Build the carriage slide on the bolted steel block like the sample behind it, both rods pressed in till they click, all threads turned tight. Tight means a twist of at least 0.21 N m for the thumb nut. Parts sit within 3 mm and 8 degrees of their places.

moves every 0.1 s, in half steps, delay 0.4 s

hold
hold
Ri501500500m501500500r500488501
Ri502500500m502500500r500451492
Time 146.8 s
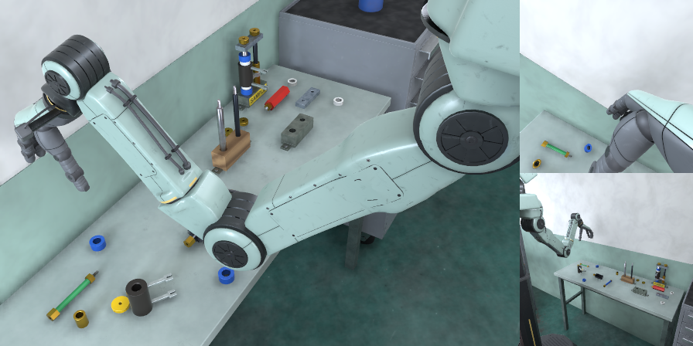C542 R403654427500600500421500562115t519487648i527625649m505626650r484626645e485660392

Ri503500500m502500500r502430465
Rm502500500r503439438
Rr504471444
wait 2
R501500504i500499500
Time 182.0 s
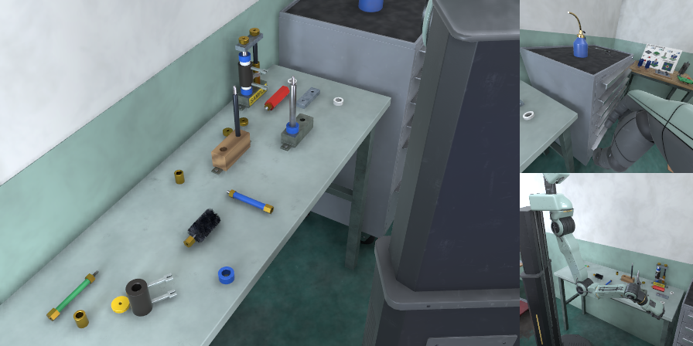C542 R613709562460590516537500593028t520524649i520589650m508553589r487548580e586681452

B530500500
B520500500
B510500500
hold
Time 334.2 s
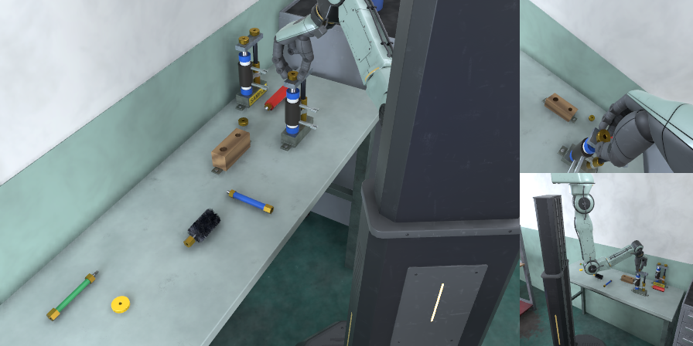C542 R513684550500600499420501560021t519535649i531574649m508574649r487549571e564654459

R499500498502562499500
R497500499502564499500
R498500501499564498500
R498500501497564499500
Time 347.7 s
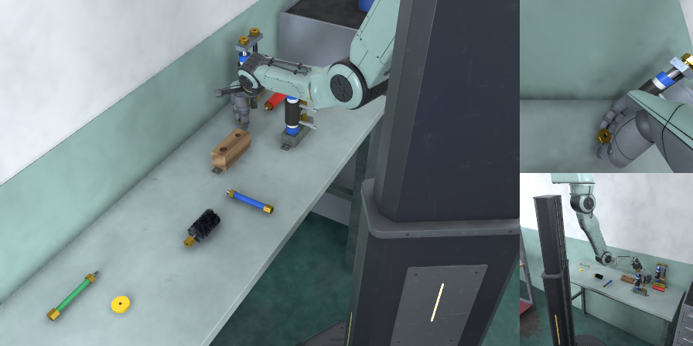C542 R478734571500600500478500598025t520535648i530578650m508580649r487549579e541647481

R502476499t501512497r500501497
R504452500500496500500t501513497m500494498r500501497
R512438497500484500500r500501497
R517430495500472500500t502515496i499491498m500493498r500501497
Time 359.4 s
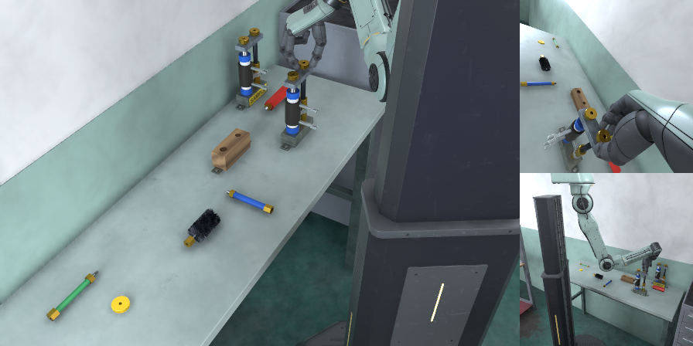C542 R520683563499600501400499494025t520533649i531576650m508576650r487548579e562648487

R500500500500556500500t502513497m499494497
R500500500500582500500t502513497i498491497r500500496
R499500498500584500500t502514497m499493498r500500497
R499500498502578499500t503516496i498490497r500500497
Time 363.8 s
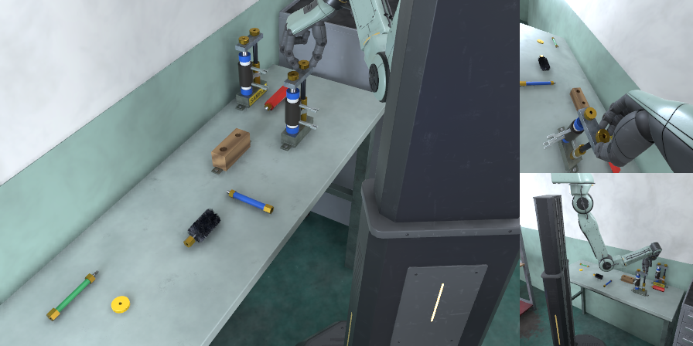C542 R520683563499600501400499501025t520533649i531577650m508576650r487549580e562649485

R498502501500572500500m500491496r500500496
R498500501501568497500i499492497m499490496r500500497
R498500501501566497500t502518495i499492498r500500497
R498500501502564499500r500500497
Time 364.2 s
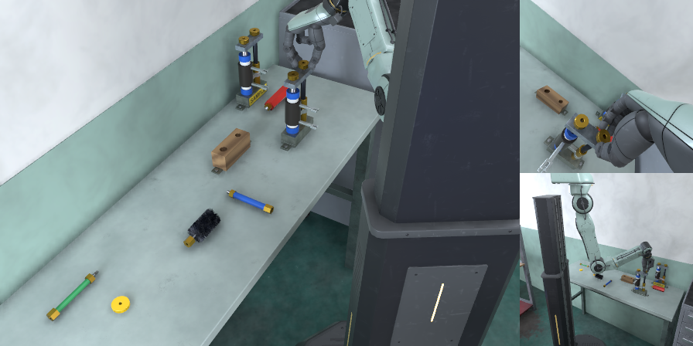C542 R520683562500600500413500550023t519534648i530577650m508576650r487549579e563653470

R498500501502564499500
R498500501502566499500i499493498r500501497
R498500501499566498500
R498500501499568498500r500501497
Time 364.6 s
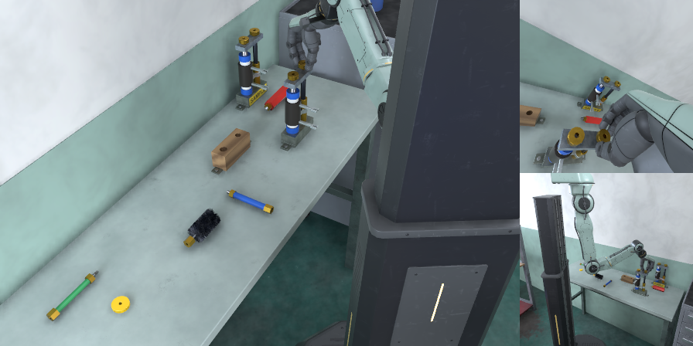C542 R520683562500600499451501587021t519535648i530575649m508575650r487549574e563654461

R498500501499568498500
R498500501499572498500r500501498
R498500501499580498500
R498500501501582497500t502513496i499495498m500493497
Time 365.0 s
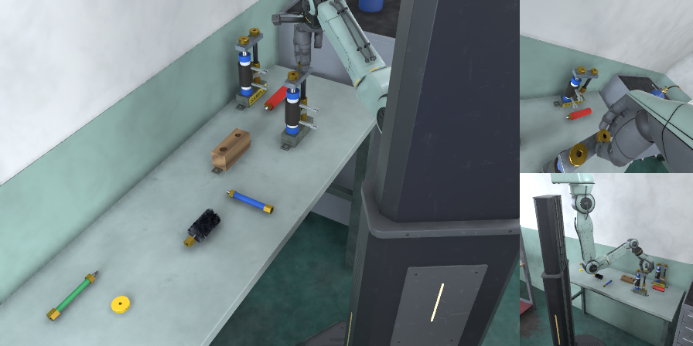C542 R520683562499600499503501600021t519535648i530575650m507575650r487549570e562654460

R498500501501576497500t501505499i500498499m500498499
R498500501499558498500t500499500i500501500m500501500r500499501
R501500502497500499500
R501500502497442499500t500499500i500501500
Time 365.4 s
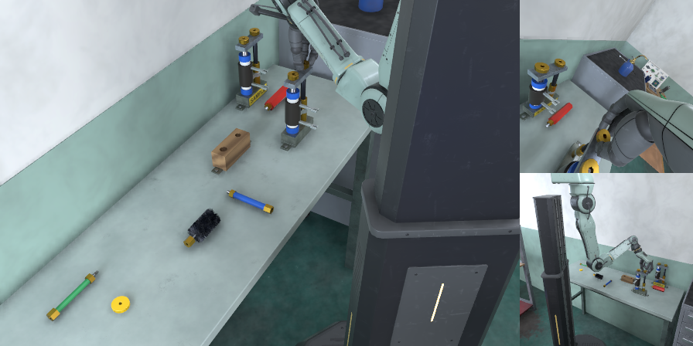C542 R520683562499600499555501583021t519535648i530575650m507575650r487551568e555653468

R502498499500420500500i500501500m500501500
R501498497503420501500t500497500i500503500m500503500
R500500500503422501500
R500500500501428502500
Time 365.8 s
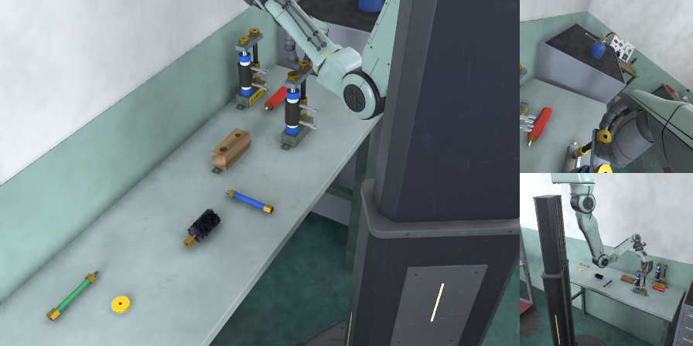C542 R520683563500600499579501561024t519534649i530576649m507577650r487550568e549650475

R500500500501432502500t501500500i500501500m500502500r500499505
R500500500501434502500t500501500i500501500m501502500r500499507
R500498500501436502500r500499507
R502500499500436500500r500500506
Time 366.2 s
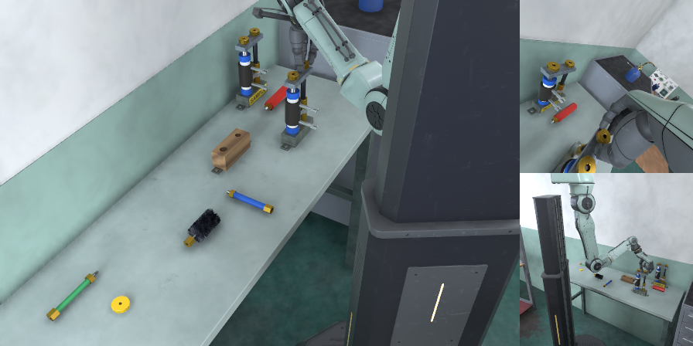C542 R520683562500600499530501595029t519531649i530579649m507579650r487550569e558654464

R502502499500436500500r500500504
R501500502501438502500i500501500r500500503
R501500502501438502500
R500500500500436500500
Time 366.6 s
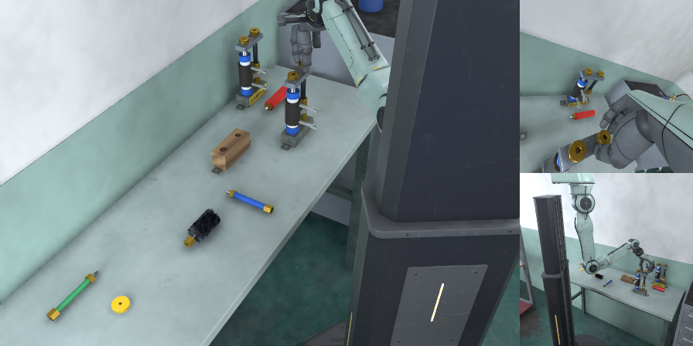C542 R520683562500600499480501598030t520531649i530580650m508581650r487548575e563654460

R500500500500430500500
R500500500498426501500
R501500502498422501500t500503500i500499500m500497500
R501500502498416501500t500505500i500496500m500495500
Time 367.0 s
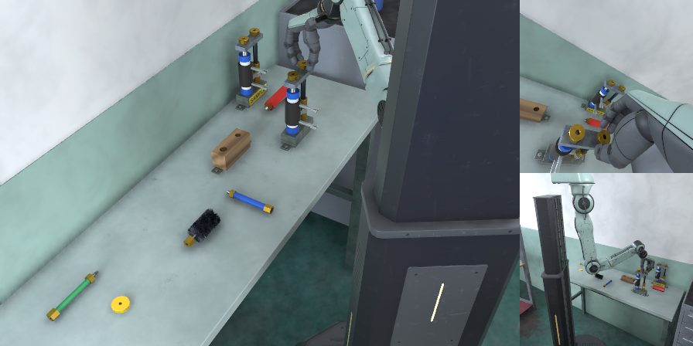C542 R520683563500600500436500577031t519531649i531581650m508581650r487548579e563654463

R501500502497416499500t500505500m500495500
R500500500499444498500t500499500i500496501m500495500
R498500501498478501500t500499500i500496501m500498500
R499500498t500506499i500499500m500498499
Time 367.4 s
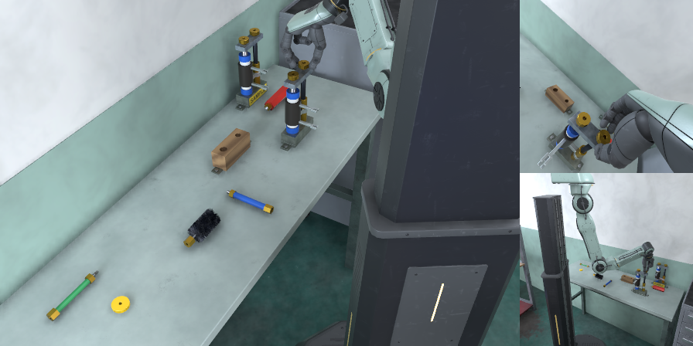C542 R520683562500600500405500531030t519532649i531581650m508581650r487548579e563651476

Rt501515496i499497498m500496498r500500497
Rt501516496m500495498r500500496
Ri499496498
R497498499499518498500t502516496i499494498m499493497r500500497
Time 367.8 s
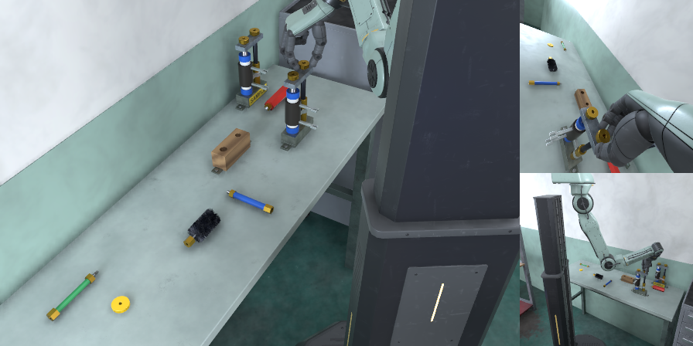C542 R520683563500600500400500491025t520533649i531577650m508576650r487548579e561648488

R497500499501554497500t502515496r500500497
R497500499502580499500t502517496i499493499m499492497r500500497
R499498498500584500500t502518495i499493498r500500497
R497498499500580500500r500501497
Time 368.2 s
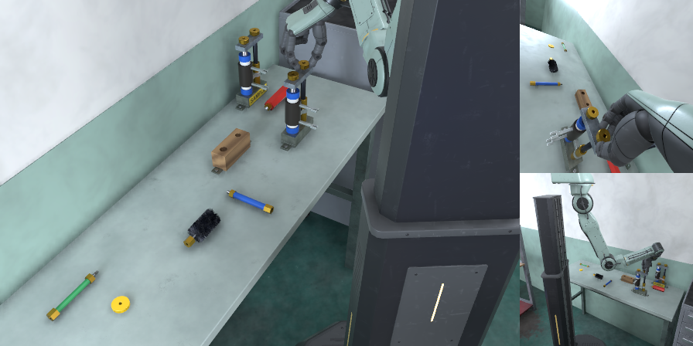C542 R520683563499600499401499490022t519535648i530577649m508575650r487548576e561648489

R498500501502578499500r500501497
R498498501502572499500
R497498499502568499500r500501498
R498500501502566499500
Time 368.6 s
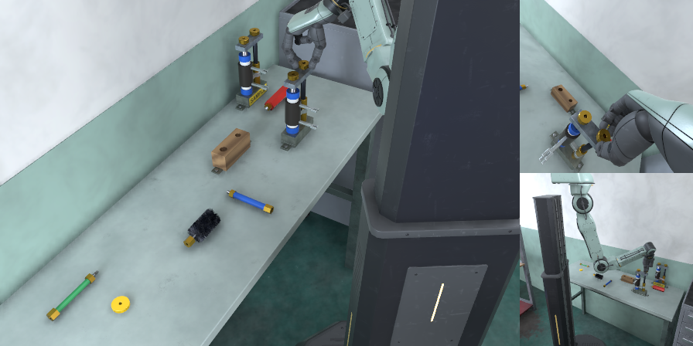C542 R520683562500600499408501539021t519536649i530576650m507575650r487548572e563652475

R498500501502566499500
R498498501502566499500r499502499
R498498501502564499500
R498500501502564499500
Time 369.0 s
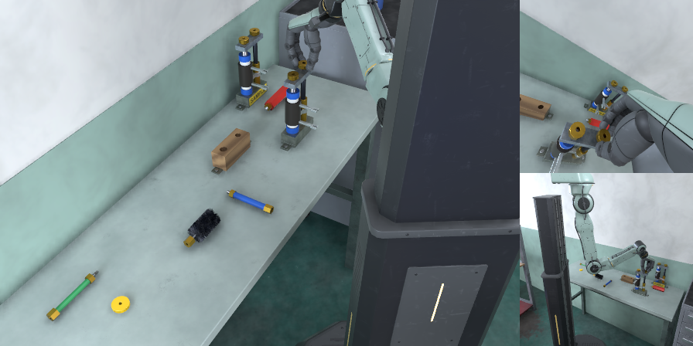C542 R520683562500600499442501581021t519535649i530576649m507575649r487550569e563654463

R498500501502566499500
R498498501500568500500
R499498503499572498500
R497500503499578498500
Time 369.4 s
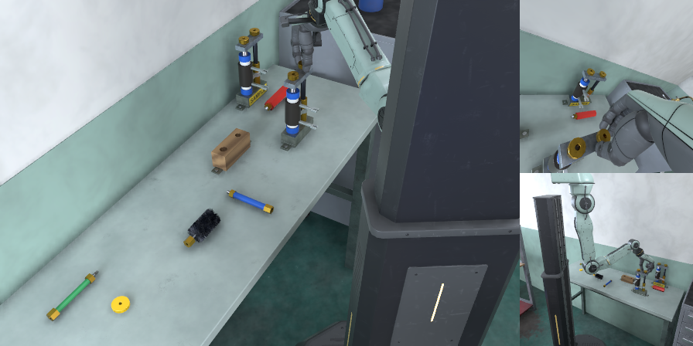C542 R520683562500600499487501599021t519536649i530576649m507575649r486552568e563654459

R497498503499582498500t502516495i499494498m500493497
R499498503499578498500t501507498i500497499m500497499
R499498503499568498500t500499500i500501500m500499500
R499498503500520500500m500501500
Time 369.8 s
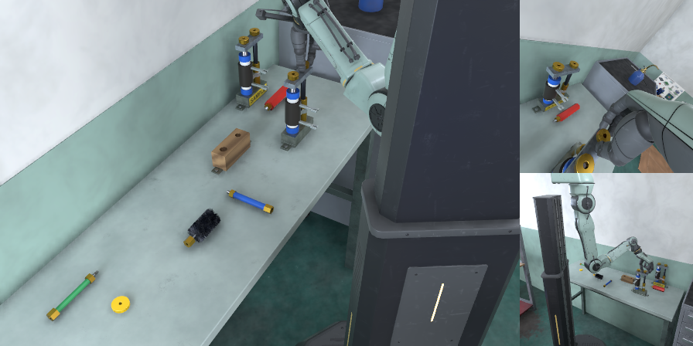C542 R520683562500600499538501593021t519536649i530576649m507575649r486552568e558653464

R499500503500456500500i500501500
R502498499500422500500t501500500i500501500m500501500
R503498497500418500500t501499500i500503500m500501500
R500500500501420502500t500498499m500502499
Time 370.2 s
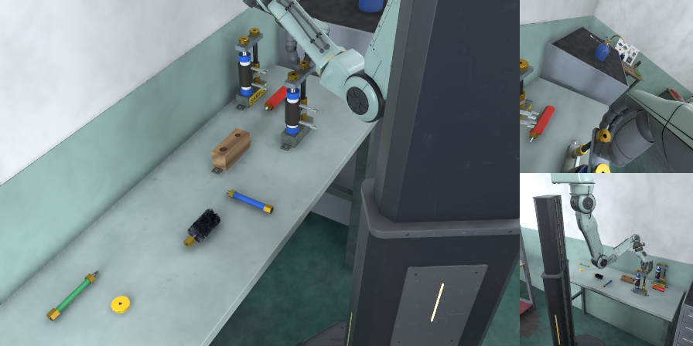C542 R520683562500600500582500558022t519535649i530577649m507575650r486552568e548650476

R499500503503426501500t500498500m500502499
R501500502503430501500m500503500r500499502
R500500500501434502500r500498505
R502500499501436502500
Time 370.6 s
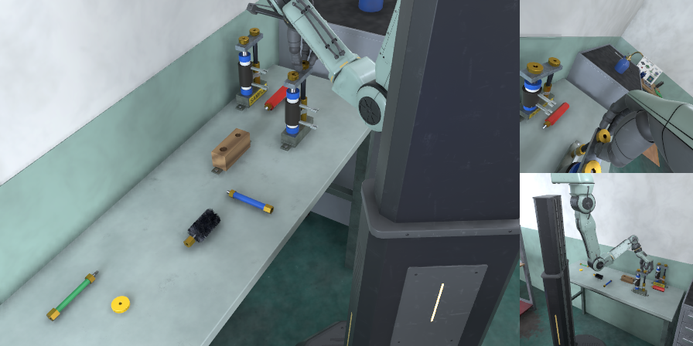C542 R520683562500600499548501588026t520533649i530578649m507577650r486552568e556653467

R502500499501436502500r500498505
R500500500501438502500i500500501m501500500r501499505
R500500500500438500500r501499505
R500500500500436500500i500501500r500499504
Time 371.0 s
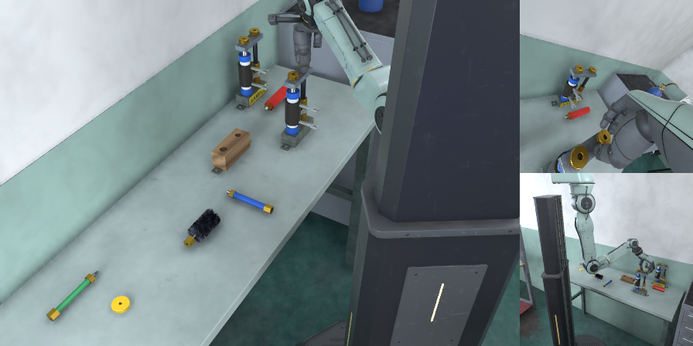C542 R520683563500600499495501600030t520531649i530580649m507580650r486551570e562654460

R501500502498436501500m500501500r500500503
R501500502498432501500r500500502
R500500500500426500500
R502500499500424500500t500503500m500498500
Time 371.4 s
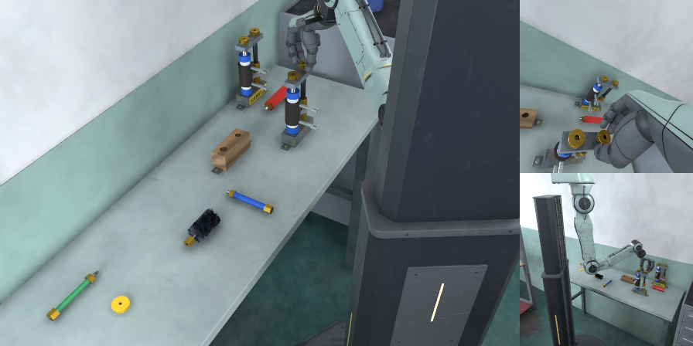C542 R520683562500600500450500586031t520531649i530580650m508580650r487549576e563654461

R503500501498418501500t500506500i500497501m500495500
R501500502498412501500
R501500502498458501500t499500500i500496500m500495500
R498500501497532499500i500494499m500495500
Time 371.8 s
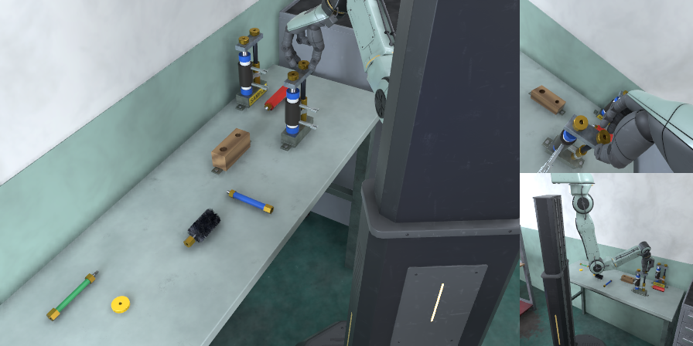C542 R520683562500600500413500549031t520531649i530581649m508581650r487549579e563653471

R499500496497574499500i500496499m500495500
R500498494500582500500i501500500m500495500
R501500497502580499500t501505499i501500500m500499499
R501502502501578497500t502511497i500497499m500495497r500500498
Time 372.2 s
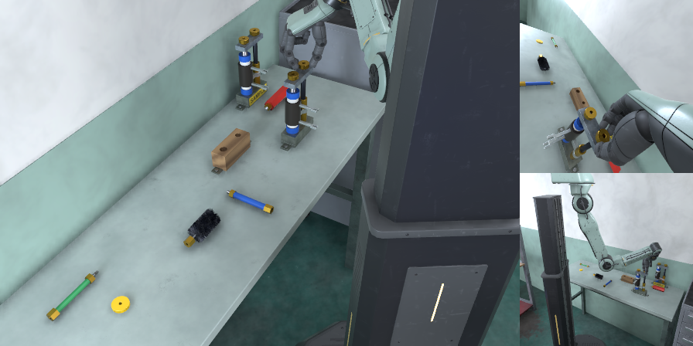C542 R520683563499600501400499500025t520533649i530579650m508577650r487549579e562649485

R501502502500572500500t502517495i499493498m499491495r500500496
R500500500500568500500t502519495i498492498m499489496
R499500498502566499500r500500496
R500500500502566499500m500490496r500500497
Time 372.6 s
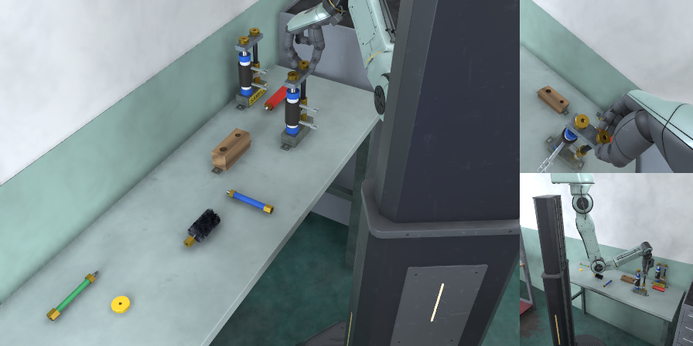C542 R520683562500600500412500548025t519532649i531576650m508575651r487549579e563653470

R500500500501564497500r500500497
R498500501499564498500r500501497
R498500501500564500500
R500500500500566500500r500501497
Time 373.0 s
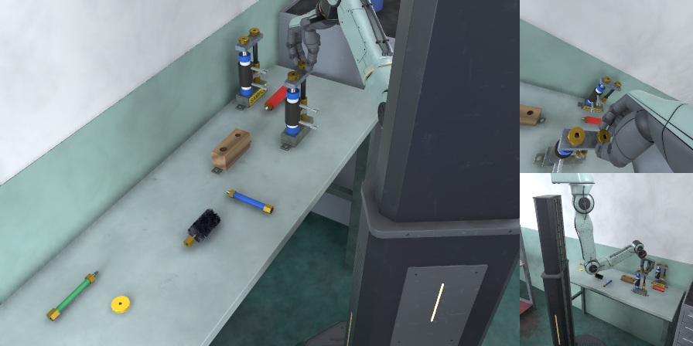C542 R520683563499600499455500589021t519534648i531574650m508574650r487549575e563654461

R500500500499568498500
R498500501499572498500t501517496r500501497
R498500501499576498500
R498500501499580498500t500514496i499495498m499492496
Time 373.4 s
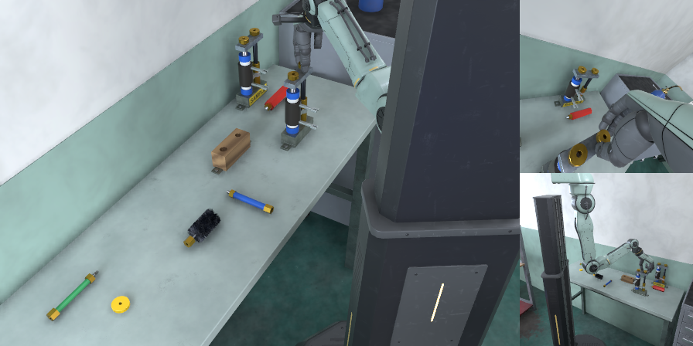C542 R520683563499600500503500600021t519534649i530574650m508574650r487550571e562654460

R498500501499576498500t500506499i500498500m500497499r500500501
R498500501497562499500t501500500i500501500m501500500r500499501
R498500501497506499500t501499500m501500500
R500500500497444499500i500501500m500500499
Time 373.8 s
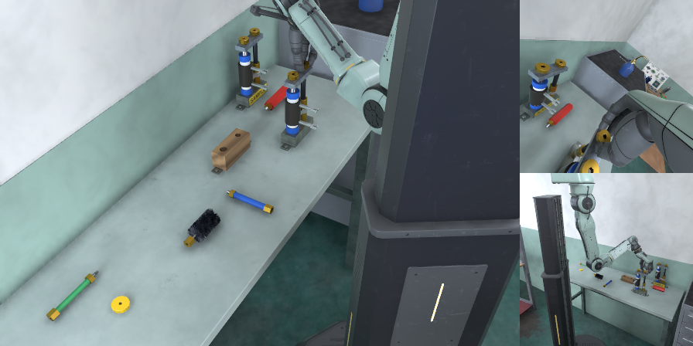C542 R520684563499600500554500584021t519534649i530574650m508574650r487551568e555653467

R501498497500418500500t501499500i500501500m499500500
R501498497500418500500t500498500i500503500m499502500
R499500498500424500500t500496500i500504500m500503500
R498502501501428502500t500497500
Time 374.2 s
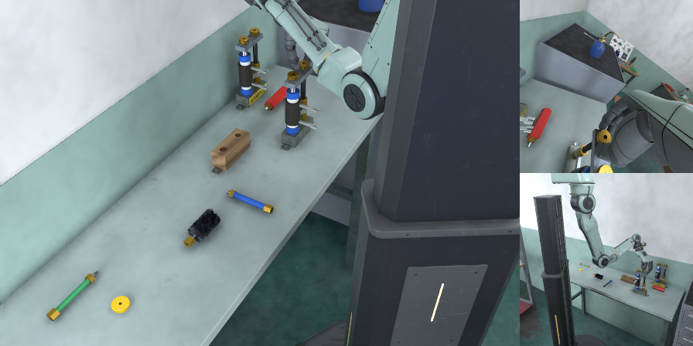C542 R520684563500600500580500560024t518533649i531575650m509576651r487550569e548650475

R500502500501432502500t500499500m500503500r500500503
R502500499501436502500t500502500i500501500r500499506
R502500499501436502500r500499507
R502500499501438502500r500499507
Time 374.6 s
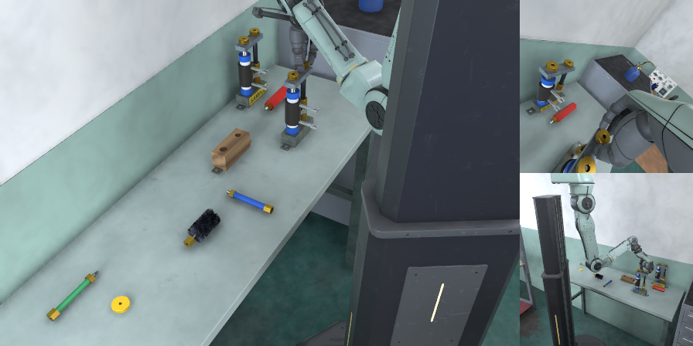C542 R520683562500600499532501595029t519531649i531578650m508578650r487550569e558653464

R500500500500438500500m500500499
R498500501500436500500r500500503
R501500502501436502500
R503500501501436502500
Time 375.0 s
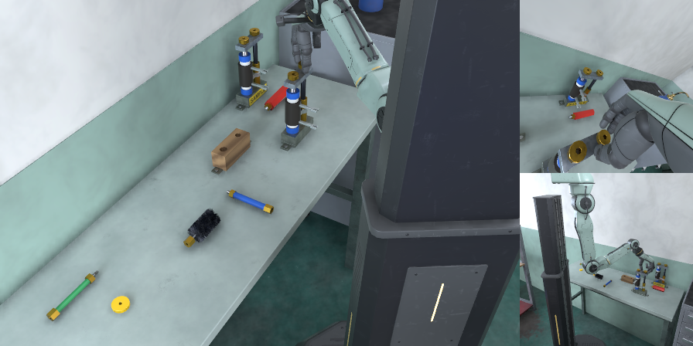C542 R520683563500600499488501599031t519530649i531580650m508581650r487549573e563654460

R502500499498432501500
R500502500498426501500
R501500502498422501500t500503500i500498500m500499500
R501500502497418499500t500506500i500495500m500496500
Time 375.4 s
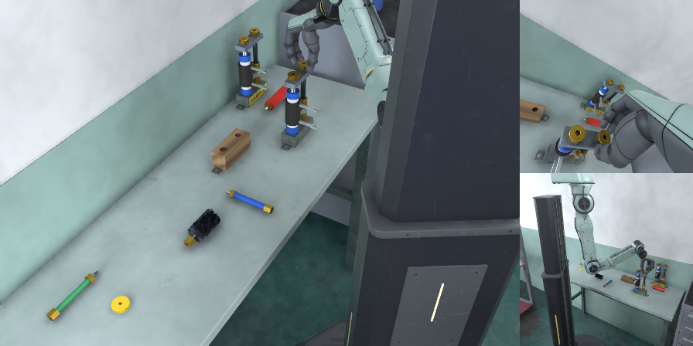C542 R520683563500600500438500578031t519531649i531580650m508581649r487548579e563654463

R500500500499414498500
R500500500498438501500t500500499i500495500m500496500
R498498501498474501500t500500499i500500499m500496500
Ri500500499m500496500
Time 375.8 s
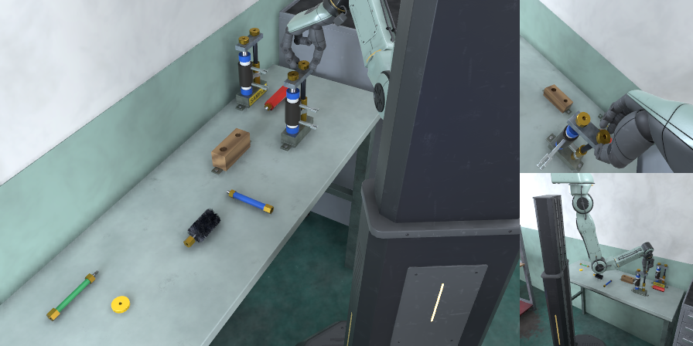C542 R520683563500600500406500534030t519531649i531580650m508581649r487549579e563652476

Ri500501500m500496500
R502500499m501500500
R502502499499528498500t500508499i499498500m500498499r500500499
R500502500499564498500t501513497i499495498m500495497r500500496
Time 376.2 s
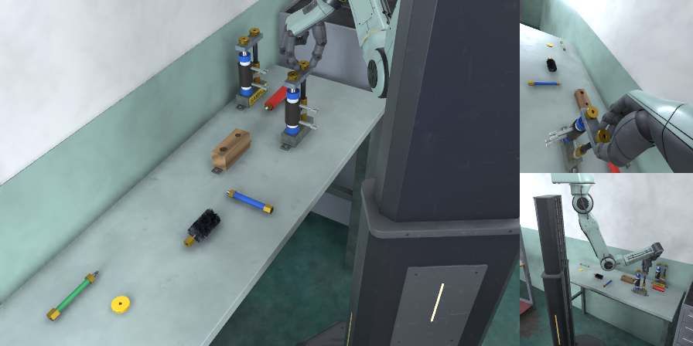C542 R520683563499600500400499491025t520532649i531576650m508576650r487549579e561648488

R499500498500582500500t502517495i499492497m499492496
R499498496501584502500t503517495r500500496
R499498496502580499500i499492498m499493497r500500497
R497498497502576499500r500500497
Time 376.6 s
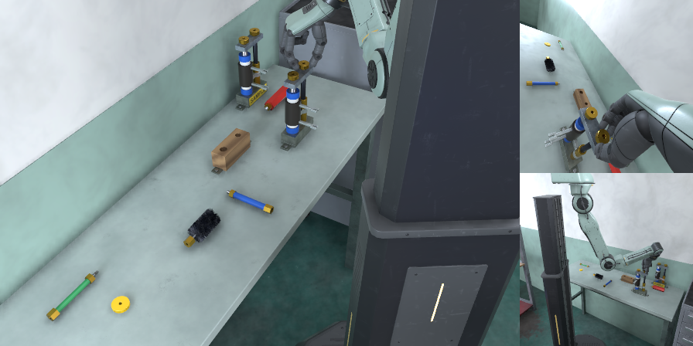C542 R520684563500600500400500499024t519533649i531577650m509575650r487549579e562648486

R497498497503572501500t504516496r500501497
R497498497503566501500m500493498r500501497
R497498499500564500500
R496498500500566500500t505517496r500501497
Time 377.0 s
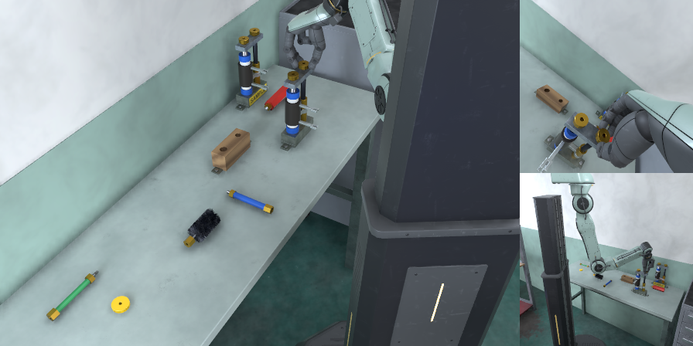C542 R521684563500600499417501556021t518535648i531576649m508573649r487549574e563653470

R496498500502566499500
R496498500502564499500
R496500500502564499500r500501498
R496500500500568500500
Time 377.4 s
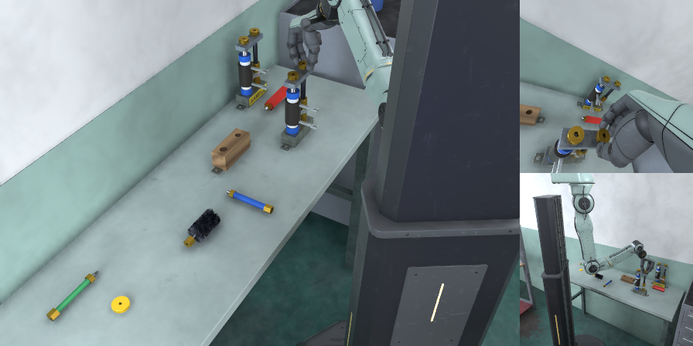C542 R521684563500600499456501590020t518535648i531576649m507573649r487550571e563654461

R494498502500568500500
R494500502499572498500
R494500502499580498500
R494498502500582500500t504513497i499494498m500495498
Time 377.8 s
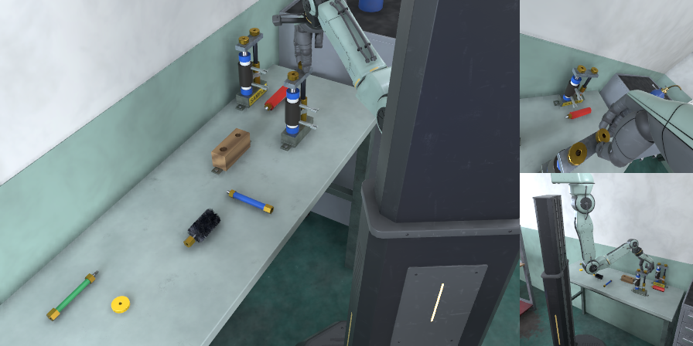C542 R521684562500600500503500600020t518535648i531576649m507573649r487551568e562654460

R495498504502576499500t501504499i500498499m500498499
R497498503499558498500t500499500i500501500m500501500
R497498503499500498500
R497500503500440500500t501499500i500501500
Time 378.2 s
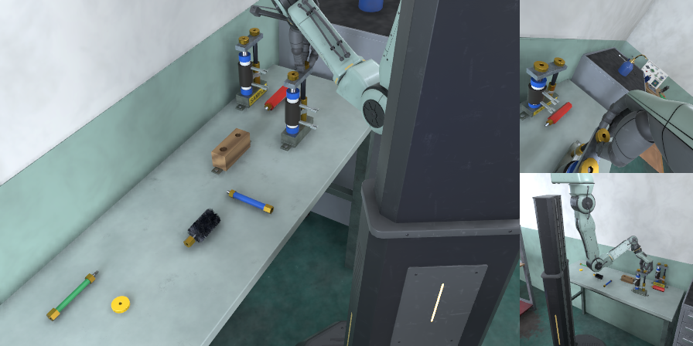C542 R521684562500600499555501583020t518535648i531576650m507573649r487551567e555653468

R500500500500418500500i500501500m500500499
R502498499500420500500t501498500i500503500m500502499
R500500500501424502500t500497499
R498502501501430502500t500498500i500501500m500502500
